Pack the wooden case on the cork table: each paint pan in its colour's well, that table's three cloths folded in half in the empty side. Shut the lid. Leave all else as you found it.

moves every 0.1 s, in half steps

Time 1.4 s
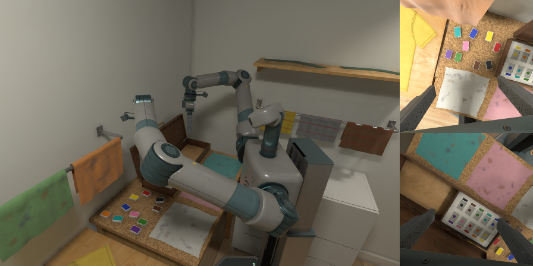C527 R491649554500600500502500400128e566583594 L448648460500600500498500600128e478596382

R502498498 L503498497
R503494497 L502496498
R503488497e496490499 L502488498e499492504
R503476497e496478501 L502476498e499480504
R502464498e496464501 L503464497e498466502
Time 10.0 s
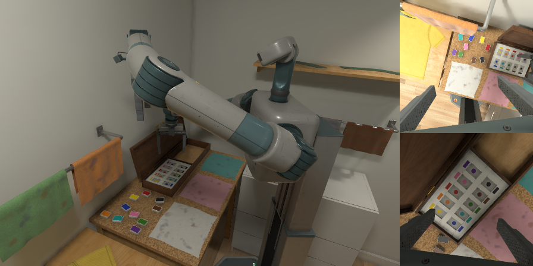C527 R466681537500600500599500515128e524632597 L448590461500600500498500600128e479538382

B497498496
B497497495
B496496493
B495496492
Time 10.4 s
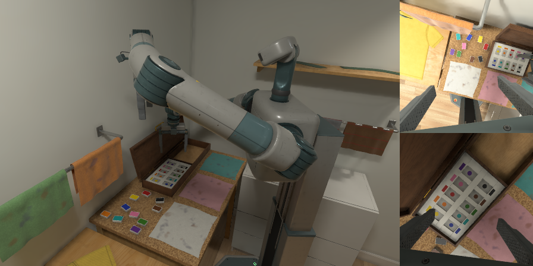C527 R469681540500600500599500514128e527632599 L450590464500600500500500600128e479538385

B494496491
B494495490
B493494489
B493494488
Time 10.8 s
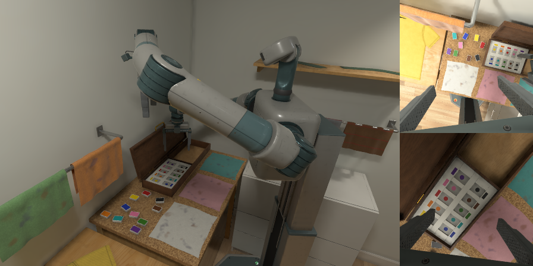C527 R474681545500600500599500511128e534632603 L453590470500600500502500600128e480538390

B492494487
B492493487
B492493487
B492493486
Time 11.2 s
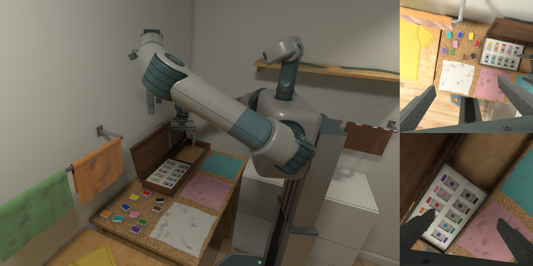C527 R481681553500600500600500507128e543632607 L457590478500600500506500600128e481538397

B491493485
B491493485
B491493486
B492493486
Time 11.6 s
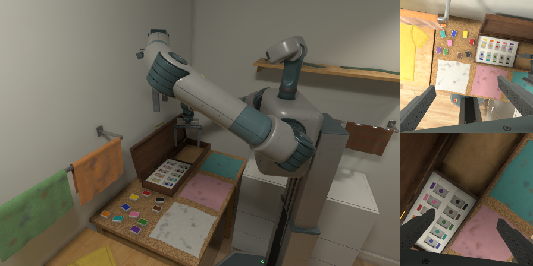C527 R489681560500600500600500503128e553632612 L462590486500600500510500599128e482538405

B492493486
B492493486
B492493487
B492493488
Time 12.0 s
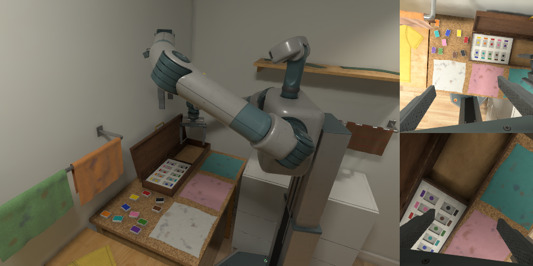C527 R496681567500600500600500499128e563632616 L466590494500600500514500599128e484538412

B493494489
B493495489
B494495490
B494495491
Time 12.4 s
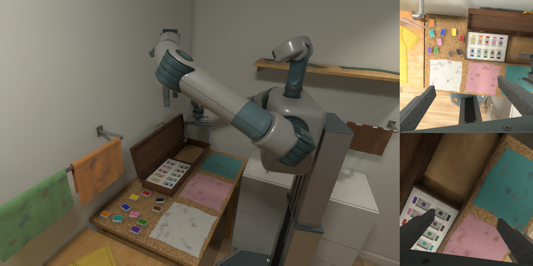C527 R503681572500600500600500496128e571632619 L471590500500600500517500598128e486538417

B495496492
B496497493
B497497494
B498498496
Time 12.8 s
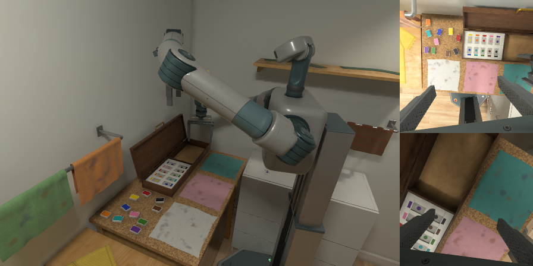C527 R507681575500600500600500494128e576632621 L474590504500600500519500598128e487538421

B498498497
hold
hold
hold
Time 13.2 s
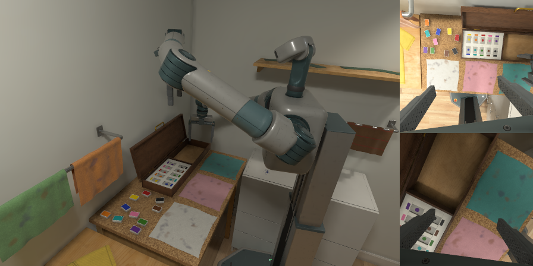C527 R508681576500600500600500493128e578632622 L475590505500600500520500598128e487538422

hold
hold
hold
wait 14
B500500499
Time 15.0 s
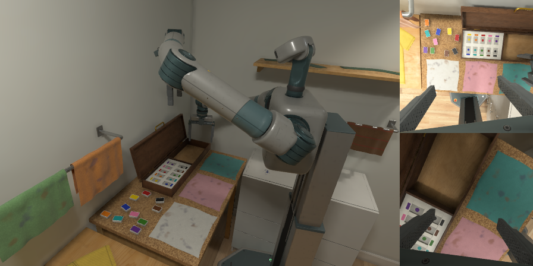C527 R508681576500600500600500494128e578632622 L474590505500600500520500598128e487538422

B500500496
B499501493
B499501491
B499501489
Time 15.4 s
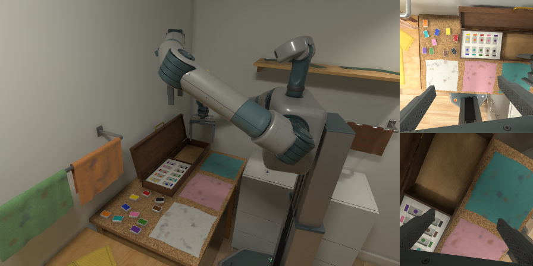C527 R510681577500600500600500492128e581632622 L475590507500600500521500598128e487538424

B499501487
B498502485
B498502483
B499501482
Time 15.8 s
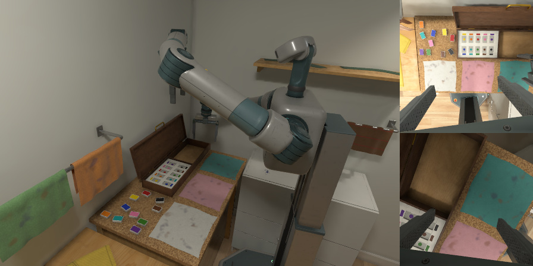C527 R516681581500600500599500488128e588632622 L478590512500600500526500597128e486538428

B499501482
B498502483
B498502483
B499501484
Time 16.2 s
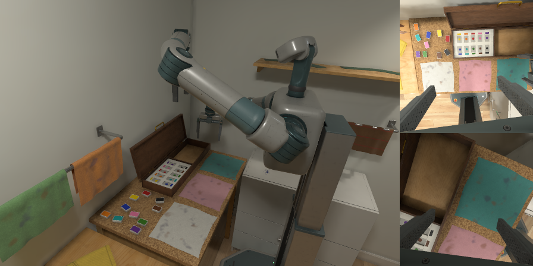C527 R522681585500600500598500483128e596632622 L481590518500600500530500595128e484538434

B499501485
B499501487
B499501489
B499501492
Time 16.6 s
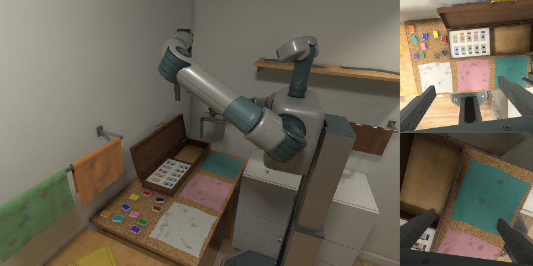C527 R527681587500600500598500479128e603632622 L483590522500600500534500594128e484538438

B499501495
hold
hold
hold
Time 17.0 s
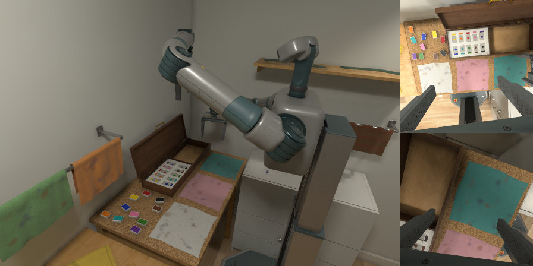C527 R529681587500600500598500478128e604632622 L484590523500600500535500594128e484538439

hold
hold
hold
hold
hold
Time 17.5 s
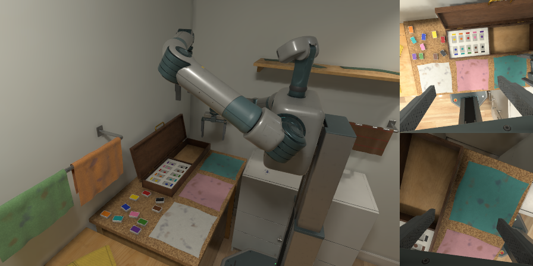C527 R528681588500600500598500478128e604632622 L484590523500600500535500594128e484538439

hold
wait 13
L507496496502500498500
L515494495503500493500
L531490493505500485500
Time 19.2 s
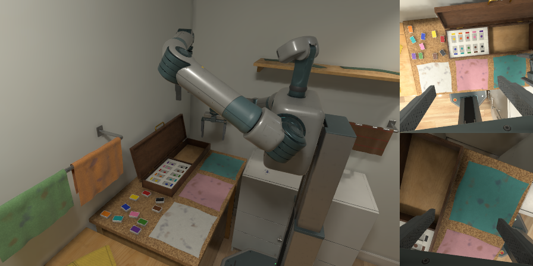C527 R528681588500600500598500478128e604632622 L485590523501600500535499594128e483538439

L545488492509500476500
L562482493511500467500
L574480490514500458500
L584474490517500453500
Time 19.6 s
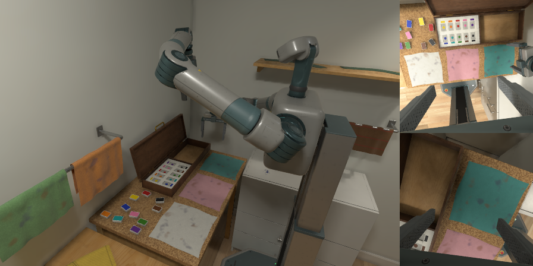C527 R528681588500600500598500478128e604632622 L493588522516599505534489593128e481541436

L588474489516500452500
L588470489516500452500e473544469
L588470489516500452500e473546471
L588468489516500452500
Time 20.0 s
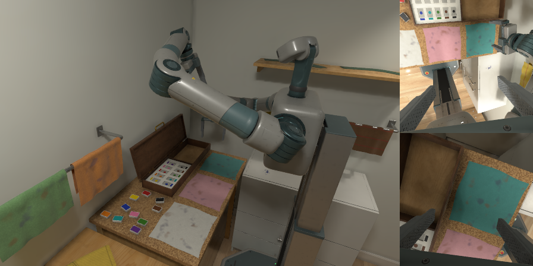C527 R528681588500600500598500478128e604632622 L506584521541590514529473592128e476548430

L588468489516500452500
L585466488516500452500
L581468489516500452500
L573470488515500456500
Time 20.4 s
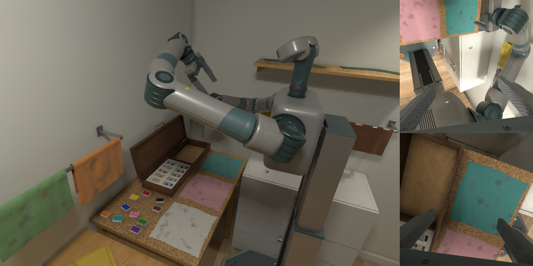C527 R528681588500600500598500478128e604632622 L520579520562575522520458589128e472557425

L563472490512500461500
L549478491510502471500e483562496
L535484492508502480500e487556505
Le491542506
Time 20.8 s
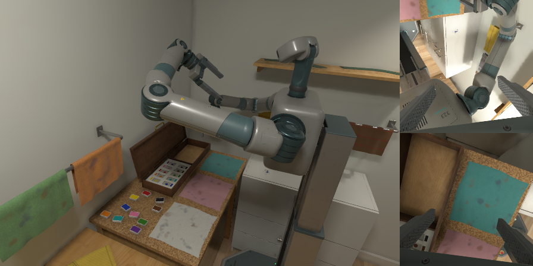C527 R528681588500600500598500478128e604632622 L528576519575561526512450586128e469566424

L511494496503500493500
hold
L503498495
hold
